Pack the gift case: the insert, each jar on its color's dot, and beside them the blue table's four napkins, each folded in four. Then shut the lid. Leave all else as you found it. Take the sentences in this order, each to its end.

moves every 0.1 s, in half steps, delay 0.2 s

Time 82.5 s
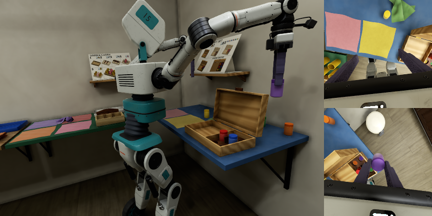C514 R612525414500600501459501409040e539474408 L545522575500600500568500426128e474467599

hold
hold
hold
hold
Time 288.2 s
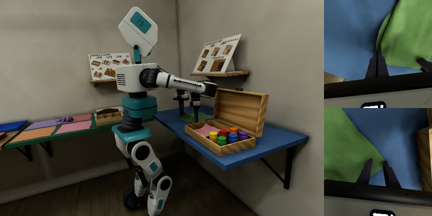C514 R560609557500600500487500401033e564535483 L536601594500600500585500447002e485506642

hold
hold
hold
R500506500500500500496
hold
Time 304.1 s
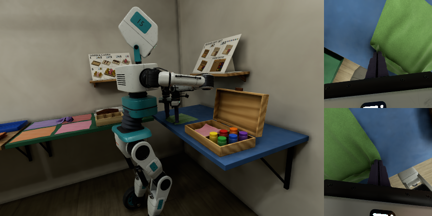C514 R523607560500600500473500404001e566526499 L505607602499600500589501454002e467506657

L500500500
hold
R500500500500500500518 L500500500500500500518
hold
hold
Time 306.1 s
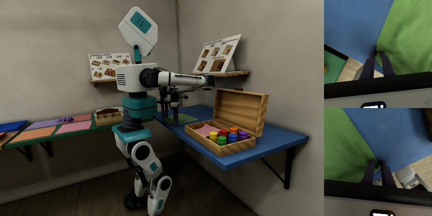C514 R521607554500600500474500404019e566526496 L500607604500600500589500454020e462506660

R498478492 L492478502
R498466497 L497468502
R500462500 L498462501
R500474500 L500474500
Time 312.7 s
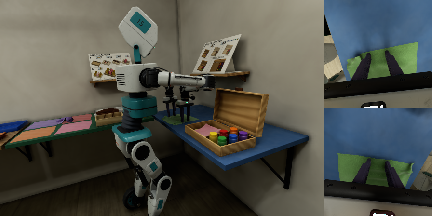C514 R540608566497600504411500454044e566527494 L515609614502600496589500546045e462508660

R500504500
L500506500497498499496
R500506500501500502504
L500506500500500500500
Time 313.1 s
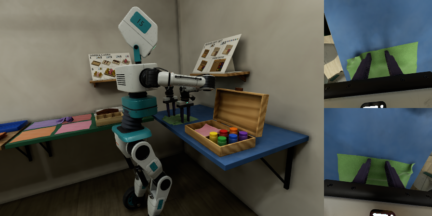C514 R540609566498600504411500454044e566527494 L515609614502600496589500546040e462508660

hold
R500506500500500500497 L500506500500500500495
hold
R500504500
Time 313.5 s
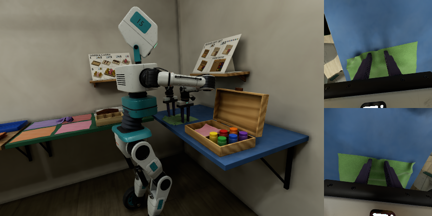C514 R540609566497600505411500454038e566527494 L515609614502600496589500546039e462508660

hold
R500506500500500500495 L498506501500500500497
hold
R500506500500500500496 L498506501500500500495
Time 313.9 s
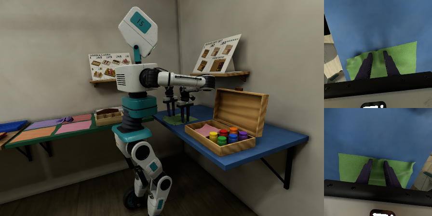C514 R540609566497600505411500454035e566527494 L515609614502600496589500547034e462508660

hold
R502506499500500500496 L500508500498500501496
hold
R502506499499500503496 L500506500500500500496
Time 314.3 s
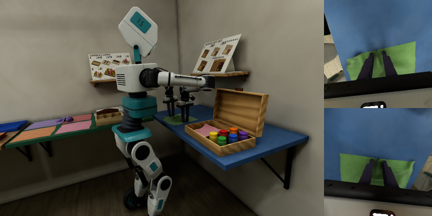C514 R540609566498600505411500454027e566527494 L515609614502600496589500546027e462508660

hold
R500506500500500500496 L498506501500500500495
hold
R499506498500500500492 L498508501498500501493
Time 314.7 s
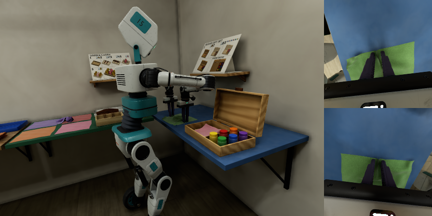C514 R540609567497600504411499454019e566527494 L515609614502600496589500547019e462508660

R499506498500500500492 L498506501498500501493
R499504498500500500495 L498506501500500500495
L498508501
R502506499
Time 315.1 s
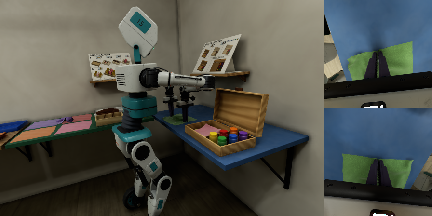C514 R540609567498600505411500454005e566527494 L515609614502600495589500546006e462508660

L498506501
hold
hold
L498508501
hold
R500508500
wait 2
R501500497 L498500501
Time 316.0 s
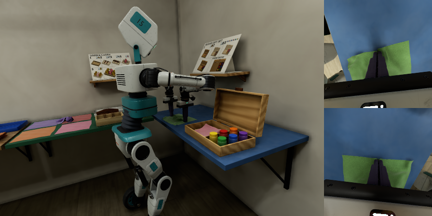C514 R540609567498600505411500454002e566527494 L515609614503600496589500546002e462508660

R501492497 L498492501
R502478499 L499480503
R500466500 L498468501
R499458498 L498460501
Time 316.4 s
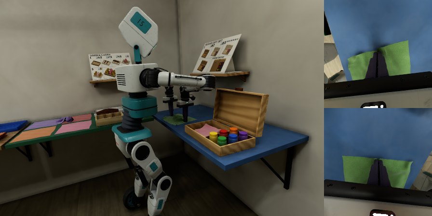C514 R540608566497600505411500454002e566527493 L515607614502600495589500546002e462508660

R501452497 L499456503
R499448498 L498452501
R496450497498500501500 L497452499
R498450497 L496452497
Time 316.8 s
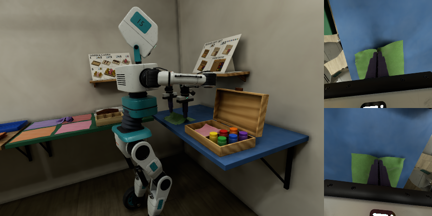C514 R540598566498600505411500454002e567522492 L515598614503600495589500546002e459504661

R497450495 L497454499
R494450494 L497452499
R493454492 L495454496e488474500
R490464487 L492460491e492476498
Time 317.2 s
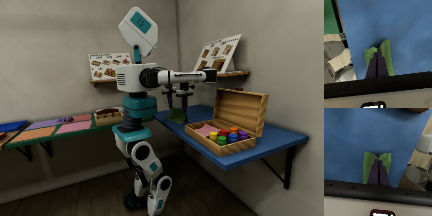C514 R539586565497600505411500454002e567517492 L514588614503600495589500546002e456499662

R486472478500502500500 L491468484e499478494
R480482468500504500500 L488478475500502500500
R477490460498506501500 L486486467500506500500
R475496456 L483492461500506500500
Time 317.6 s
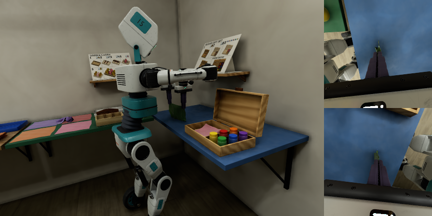C514 R537579561498600505411500455002e567513489 L512579611503600496589500546002e454494661

R475498456500504500500 L481494458498506501500
R473498456500506500500 L480496456498506501500
R474498457498506501500e497490470 L480498456
R478498462498504501500 L483498461500504500500
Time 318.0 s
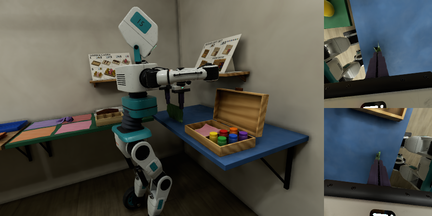C514 R531578552498600505409500458002e567512482 L509578603502600495591500542002e457492659

R482498469 L487498468500504500500e518488487
R486498476498502501500 L489498476498504501500
R490500483 L493500483
R493500492500502500500 L495500491
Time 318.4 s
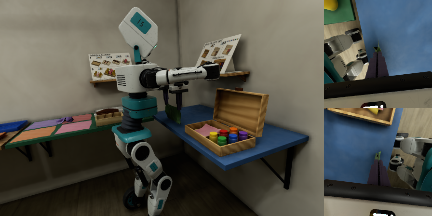C514 R527577544498600505408500461002e566511476 L505577595502600495592500540002e460490657

hold
R500500500 L500500500
hold
hold
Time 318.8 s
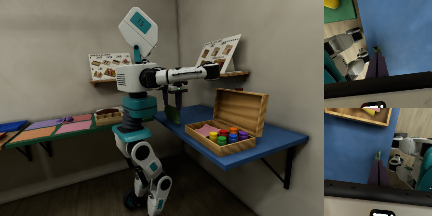C514 R526577542498600505408500462002e566510475 L504577593502600494592500539002e461490656

hold
hold
hold
hold
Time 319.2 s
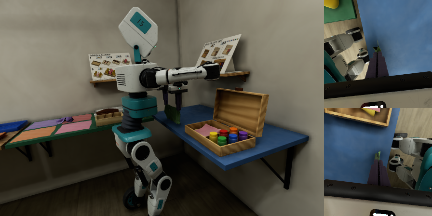C514 R526577542498600504408500462002e566511475 L504577593502600494592501539002e461490656

R503506501 L503506501
R506512503 L506512503
R512520505 L512520505
R516524507 L516524507
R521528509 L521528509
R529528511 L529530511
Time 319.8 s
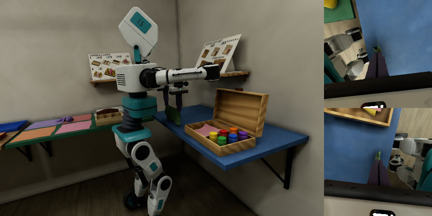C514 R527580543498600504408500462002e566512475 L506580594502600494592501539002e463491656

R536528514 L536528514
R536526514 L536526514502500499500
R536524514 L536524514
R536526514 L536524514
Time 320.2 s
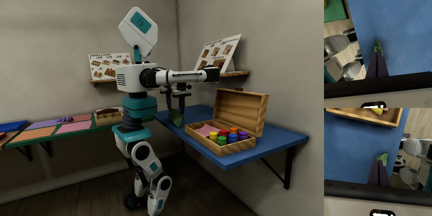C514 R533586545497600504408499462002e566515474 L512586596501600494592501539002e466496656

R537526516 L537526516
R537526516 L537528516
R533528514 L536528514
R533530514 L533528514
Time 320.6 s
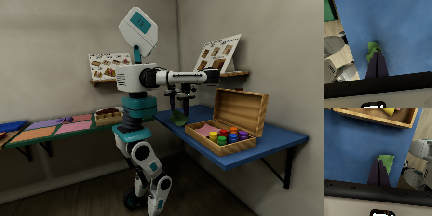C514 R541591549497600504408499462002e566518475 L519591599501600495592501539002e470500654

R533530514 L532530512
R530532513 L530532513e516518491
R530532513 L530532513e518514487
R530530513 L530532513
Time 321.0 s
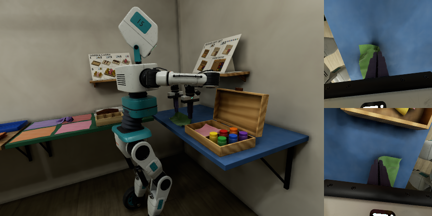C514 R548598552497600504408499462002e566521476 L527598602502600495592501539002e473504653

R526526510 L527528512
R521524509 L521524509
R513520507 L515518506
R509514504 L508514502
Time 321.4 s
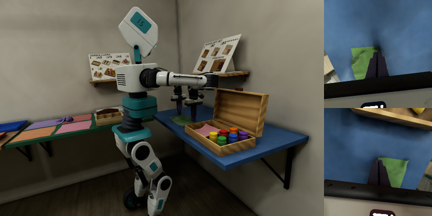C514 R555605554497600504408499462002e566524478 L533605605501600495592501539002e477508650

L504508503
hold
hold
L500500500
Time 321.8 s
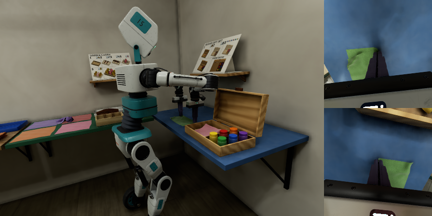C514 R557608555498600504408500462002e566525479 L535608606502600495592500539002e478510649

R500502500500500500518 L500500500500500500518
hold
hold
hold
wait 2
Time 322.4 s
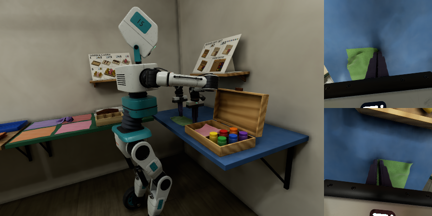C514 R557608555498600505408500462017e566526479 L535608606502600495592500539002e478510649

hold
R503500501 L503500501
R505498502 L505500502
R509498504 L509498504
R513498507 L512498505
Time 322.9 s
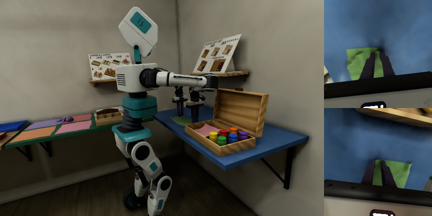C514 R557608555498600505408500462020e566526479 L536608606502600495592500539020e478510649

R516498507 L515498506
R517500506 L516500505
R517500506 L517500506
R518500508 L518500508
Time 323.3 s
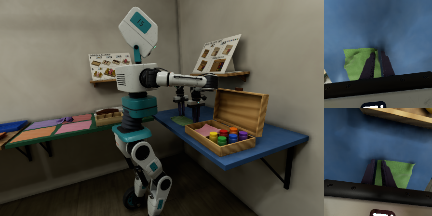C514 R560608557498600504408499462020e566525480 L538607607502600495592500539020e479511649

R518498508 L518498508
R517494506 L517496506
R512486505 L512486505
R508478502 L507476505
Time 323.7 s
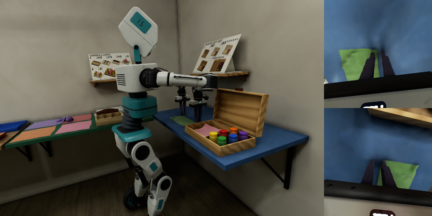C514 R563607558498600504408499462020e566525481 L542607609502600495592500539020e480512647

R503466501 L504466503
R500462500 L500462500
R500474500 L500474500
hold
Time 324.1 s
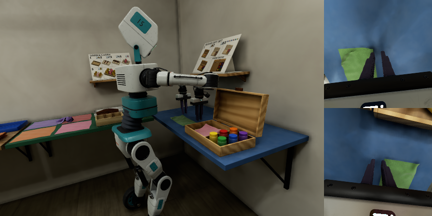C514 R565603559498600505408500462020e566523482 L544603610502600495592500539020e480510647

hold
hold
R496498500500494500500 L497494506500504500500
R494496501498490501500 L492486514501508502500
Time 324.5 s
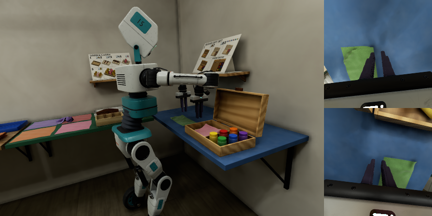C514 R565599559498600505408500462020e567522481 L544599610502600495592500539020e480508647

R492494502497484499500 L487480521503510501500
R488492502499480498500 L483474528503514501500
R485490502499474498500 L477466536503518501500
R484488504497468499500e502484512 L474462540504520503500
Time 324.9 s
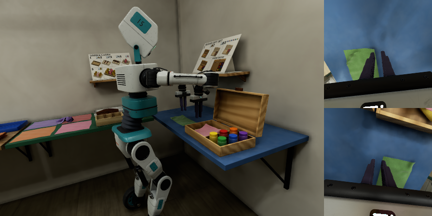C514 R564599559497600503411499455020e567522482 L542597612501600496594500534020e478507649

R482488505496466497500 L475462542505522502500
R480488505496468497500 L476466539504522503504
R480490505496468497500 L477470533503522501500
R479490507497466499505 L482478529501524502509
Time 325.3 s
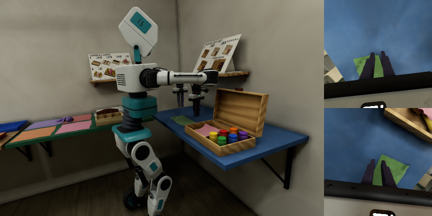C514 R561596560498600502423500436020e567519485 L537589621500600499598500520020e471502654

R479494512500466500500 L484484525501524502500e481490511
R479498516500468500510 L487488521500522500504e483492510
R476500518500468500500 L487490519500522500500e480490509
R476500518500466500504 L488490520500522500505e482494508
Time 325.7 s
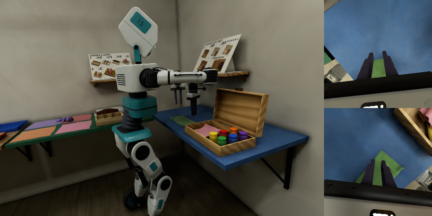C514 R556594562500600500442500419020e567518488 L533584627500600500600500502029e466500657

R476500518500466500500 L488488520500522500500
R476500518500468500504 L487488519501522502504
R476500518500468500500 L487488519501522502500
R477500520500468500505 L488488520500524500505
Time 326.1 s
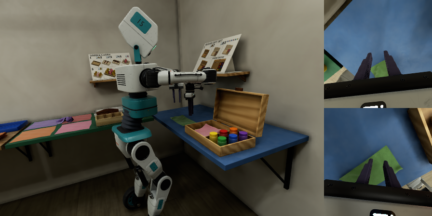C514 R551594566500600500464500407034e567518493 L530581632500600500599500485038e461499659

R477500520500466500500 L488490520500524500500
R476500518500466500504 L487490521500522500504
R476500518500466500500 L487488519500522500500
R476500518500468500503 L488488520500522500505
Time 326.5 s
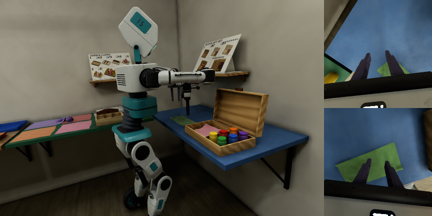C514 R546594570500600499489499401043e567518499 L527579636500600500595500468047e458498661

R477502520500468500500 L488488520500522500500
R477506520500468500500 L488488520500522500500
R479508516500472500500 L489490518501520502500
R482510513500476500500 L492494514501516502504
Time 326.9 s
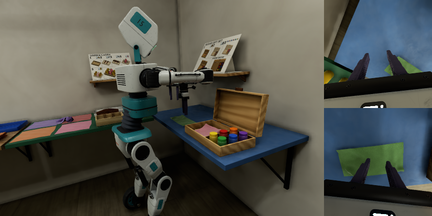C514 R540594574500600499514499401050e566518504 L525576640500600500588500452056e453498662

R487510510500482500500 L494496510500512500500
R490506506501488502500 L495496507500508500500
R495502503501494502500 L497498504500504500500
L500498500
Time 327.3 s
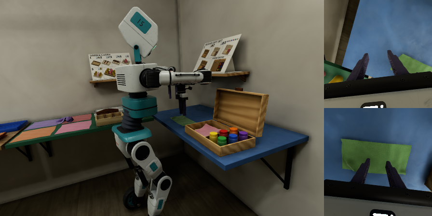C514 R536596577501600499532499405050e565519509 L523574643500600500581500441060e451498663

hold
R498500501
R498502501
R500506500
R500512500
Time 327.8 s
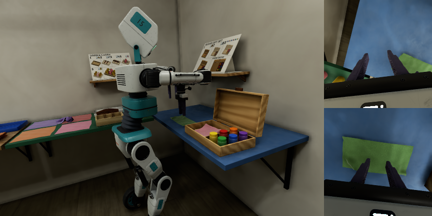C514 R536597577500600500535500406050e565520509 L522574644500600500580500440060e451498664

R500520500
R499524503
R499526503
R498526501
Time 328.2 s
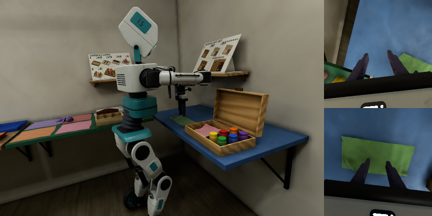C514 R535599577500600500535500406050e564521509 L522574644500600500580500440060e451498664

R498522501
R501516502
R500508500
hold
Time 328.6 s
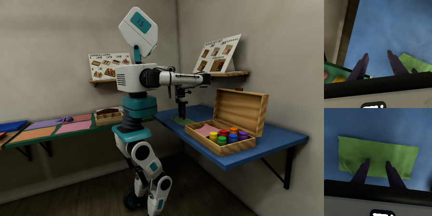C514 R535605578500600500535500406050e564524510 L522574644500600500580500440060e451498664

hold
hold
R500502500
R500504500
R500504500
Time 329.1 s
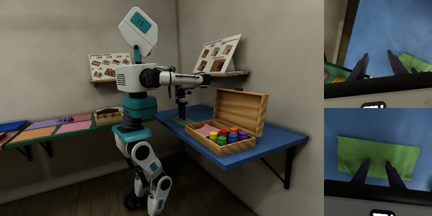C514 R535606578500600500535500406050e564524510 L522574644500600500580500440060e451498663

R500504500
R500504500
R500504500
R500504500
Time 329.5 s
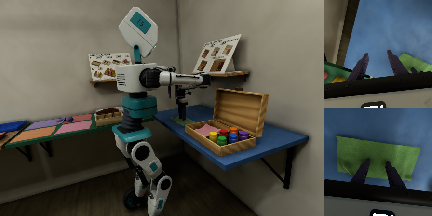C514 R535606578500600500535500406050e564525510 L522574644500600500580500440060e451498664

hold
R501502502
R501504502
R500504500
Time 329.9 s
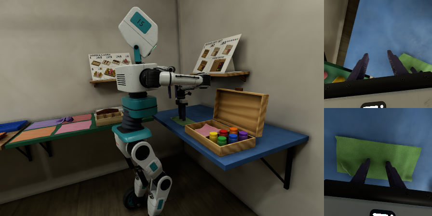C514 R535607578500600500535500406050e564525510 L522574644500600500580500440060e451498664

hold
R500502500
R500504500
R500504500
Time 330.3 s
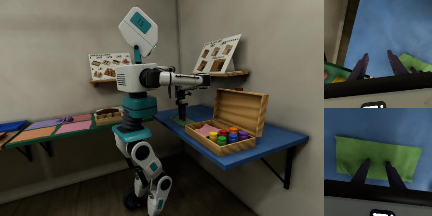C514 R535608578500600500535500406050e564526510 L522574644500600500580500440060e451498664

R500504500
R500504500500500500496
hold
R500506500500500500494
